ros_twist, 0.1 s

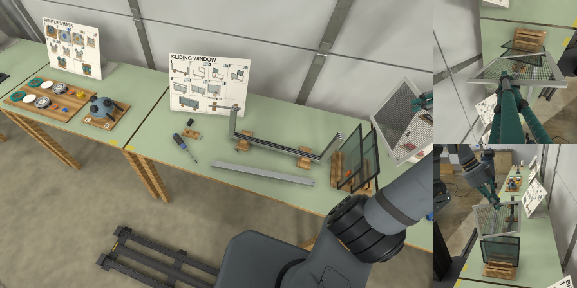R 644 -219 433, 41 13 -90, -57 -74 -36, 10. Base. Camera 8 193 880, 54 20 -82, 34 -94 0

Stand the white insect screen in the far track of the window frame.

twist: {linear: {x: 0.006, y: 0.135, z: -0.013}, angular: {x: 0.00, y: -0.06, z: 0.70}}
gripper: {position: 0.000}
cmd_vel: {linear: {x: 0.000, y: 0.000}, angular: {z: 0.00}}
